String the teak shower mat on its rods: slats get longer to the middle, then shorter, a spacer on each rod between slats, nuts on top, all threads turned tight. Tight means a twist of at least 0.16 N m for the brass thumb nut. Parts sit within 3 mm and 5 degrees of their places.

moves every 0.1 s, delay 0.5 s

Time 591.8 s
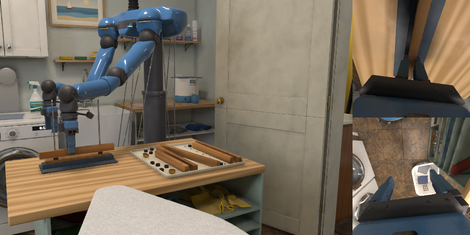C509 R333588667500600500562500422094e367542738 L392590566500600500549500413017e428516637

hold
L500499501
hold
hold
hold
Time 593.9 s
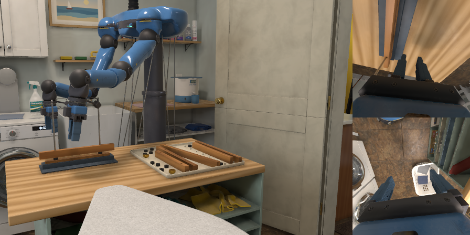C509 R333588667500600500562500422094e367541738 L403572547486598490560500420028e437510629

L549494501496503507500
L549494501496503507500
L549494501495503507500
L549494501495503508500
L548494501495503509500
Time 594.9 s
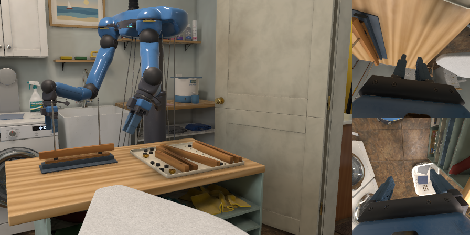C509 R333588667500600500562500422094e367541738 L456565545458587474553500415028e471528638

L511507500
L504508500
L500506500
hold
hold
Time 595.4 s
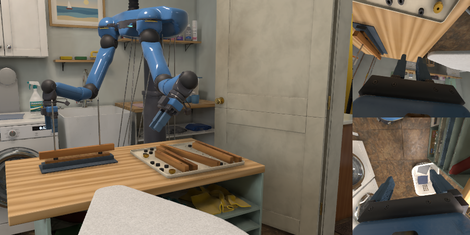C509 R333588667500600500562500422094e367541738 L480562546443576468549500413028e486524639

hold
R500502500 L500502501
R500507500e500508500 L500508500e500508500
R500515500e500517500 L500515500e500516500
R500522500e501522501 L500521500e500521500
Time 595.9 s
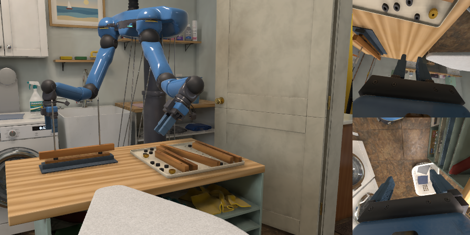C509 R333588667500600500562500422094e367541738 L483566545442574468548500413028e488523639

R500526500e501522501 L500526500e500521500
R500525500e501521501 L500525500e500521500
R500522500e500521501 L500522500e500521500
R500520500e500521500 L500520500e500521500
R500519501e500521500 L500519500e500521500
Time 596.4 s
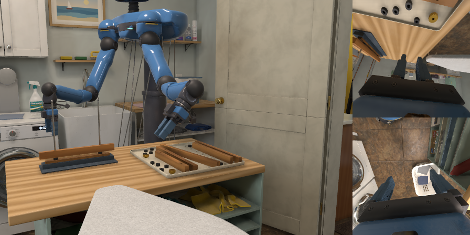C509 R333593667500600500562500422094e367545738 L483570546442575468549500413028e488526639

R500519500e500521500 L500519500e500521500
R500518500e500521500 L500518500e500521500
R500513500e500520500 L500513500e500520500
R500506500 L500506501
hold
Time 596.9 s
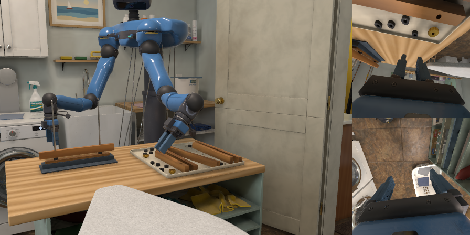C509 R333606667500600500562500422094e367557738 L483584545442574468549500413028e488538639

hold
hold
L500500500
L500501500
L500510500
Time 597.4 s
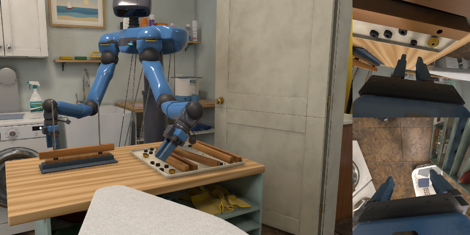C509 R333613667500600500562500422094e367567738 L483591545442575468549500413028e488548639

L500520500
L500523499
L500520499
L500512500
hold
hold
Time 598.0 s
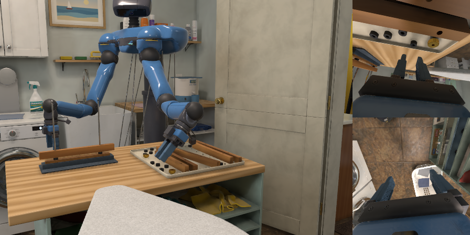C509 R333613667500600500562500422094e367566738 L483592546442575468548500413028e488548639

L500499501500500500472
hold
L500500500
hold
hold
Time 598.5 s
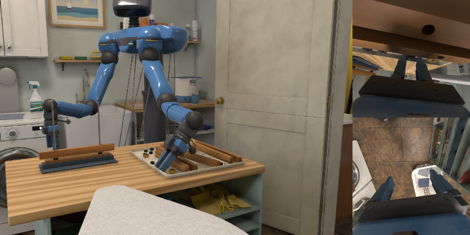C509 R333613667500600500562500422094e367566738 L483601545442574468548500412028e488547638

hold
hold
hold
L500486500
L499471500
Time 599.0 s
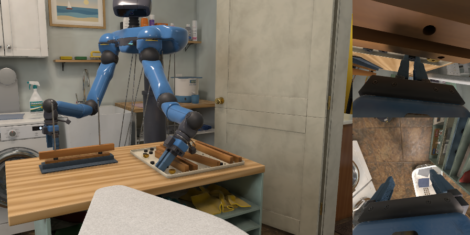C509 R333613667500600500562500422094e367566738 L483601545442574468548500412016e488547638

L495461501500500500500
L488458502500499501500
L478459503500498500500
L468461503500497500500
L460466503500496500500
L456470504501495501500
L454473505501494501500
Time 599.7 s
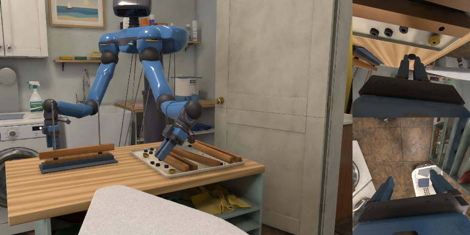C509 R333613667500600500562500422094e367566738 L482588545442575467549500413016e487549639

L454474504500493500500
L454475504500492499500
L454475504501491499500
L454476503501489500500
L454476503501487500500
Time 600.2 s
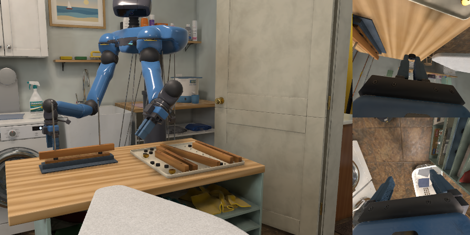C509 R333613667500600500562500422094e367566738 L462568547445575463556500417016e478554641

L454476503501486499500
L453477504500487499500
L453477505500489500500
L453477506500490501500
L453477507499491501500
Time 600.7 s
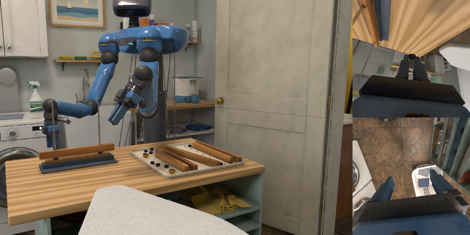C509 R333613667500600500562500422094e367566738 L436555549454576454571500429016e464556641

L453478507499492500500
L453478507499492500500
L453478508499492501500
L456480508498493501500
L460484507498493500500
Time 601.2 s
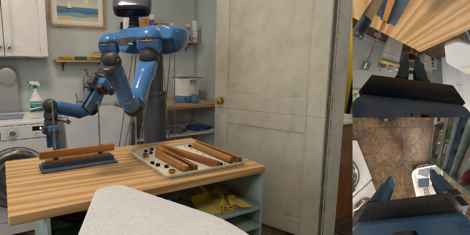C509 R333613667500600500562500422094e367566738 L410542551465576445585500447016e447553640

L471491504499495500500
L483497502500497501500
L493502501500499501500
L498504501
hold
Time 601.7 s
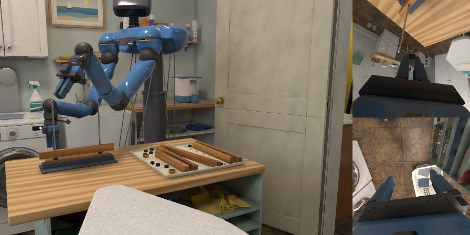C509 R333613667500600500562500422094e367566738 L385531555474575439592500460016e428545640

hold
hold
L500503500
L501506500
L501508501
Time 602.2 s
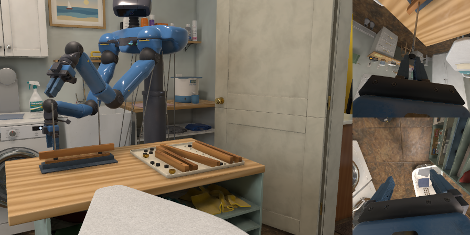C509 R333613667500600500562500422094e367566738 L378531556476574438593500464016e422543641

L500510501
L500516500
L500524500
L500533500
L500539500
L500543500
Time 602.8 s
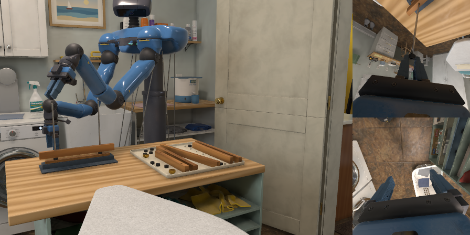C509 R333613667500600500562500422094e367566738 L378533556476574438593500464016e423544642

L500543501
L500542501
L500542501
L501542500
L501540500
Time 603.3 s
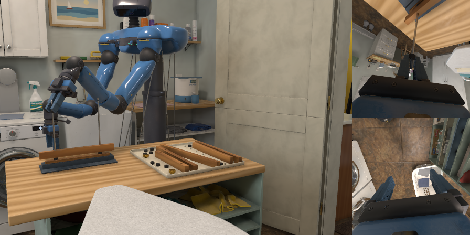C509 R333613667500600500562500422094e367566738 L378548556476574438593500464016e426552647

L500533500
L500524501500500500511
L500513501
L500504500
hold
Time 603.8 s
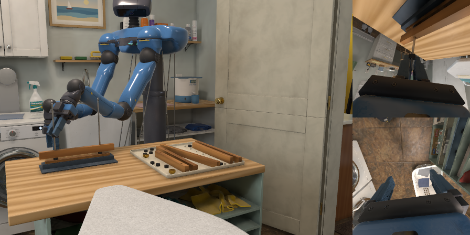C509 R333613667500600500562500422094e367566738 L378572556476574438593500464016e431561655

hold
hold
L505495513
L512491527
L520490537
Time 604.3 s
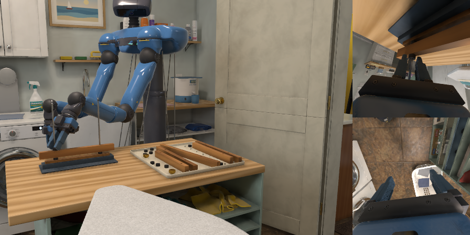C509 R333613667500600500562500422094e367566738 L378583556476574438593500464027e432563658

L526490541500501500500
L532492542501502499500
L537494541502502499500
L540495538502502499500
L542496534502503499500
L546497526502504499500
